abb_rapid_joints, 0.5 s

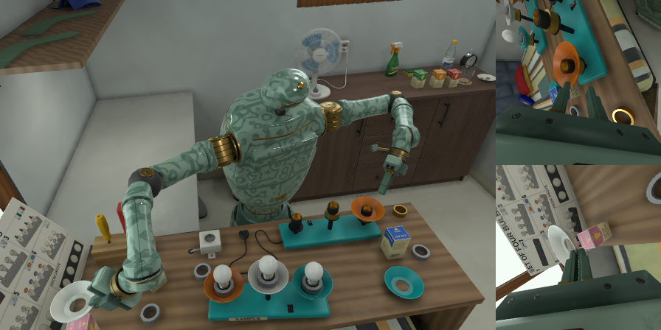R joints 142 66 -135 62 -165 132 -30, 442 -722 188, -40 -62 -68, 37 57 -74, 4. L joints 112 86 -93 132 -85 58 -131, 452 233 134, 30 -64 -70, -30 64 -71, 31. Torso joints 190. Base. Camera 1027 -581 949, -71 35 -61, 47 88 -3
T_ROB_R: MoveAbsJ [141.6,66.1,-134.6,62.5,-165.4,131.9,-29.5], vmax, fine, tool0;
T_ROB_R: g_MoveTo 3.5;
T_ROB_L: MoveAbsJ [111.8,86.1,-93.4,131.5,-85.3,57.9,-131.2], vmax, fine, tool0;
T_ROB_L: g_MoveTo 30.7;
Set_torso [189.6];
Set_base [0.0,0.0,0.0];

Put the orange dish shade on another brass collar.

T_ROB_R: MoveAbsJ [150.5,67.7,-131.3,92.4,-162.9,122.2,-35.2], vmax, fine, tool0;
T_ROB_R: g_MoveTo 3.7;
T_ROB_L: MoveAbsJ [120.2,63.6,-95.7,115.6,-111.2,81.8,-96.8], vmax, fine, tool0;
T_ROB_L: g_MoveTo 70.7;
Set_base [0.1,0.0,0.0];
